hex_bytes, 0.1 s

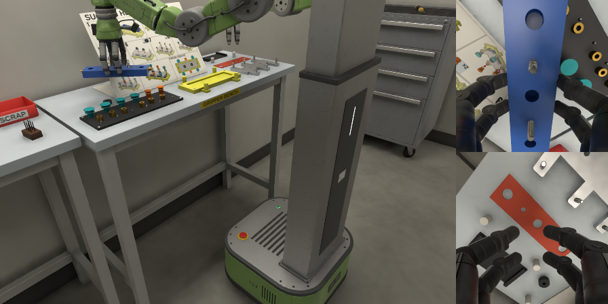R 16 302 1500, 0 100 0, 7 0 -100, 27, tips 18 -22 146, 18 21 146, -18 21 146, -18 -21 146. L -367 284 1025, -2 100 0, 9 0 -100, 50, tips 18 33 146, 18 -33 146, -18 -33 146, -18 33 146. Base. Camera 1258, -1 51 86, 100 2 0

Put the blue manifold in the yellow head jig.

8047FE801800800800C8E8008008008008008008008008008008008009517857E17FF80766CBA7800800800800800800800800800800800800800800800
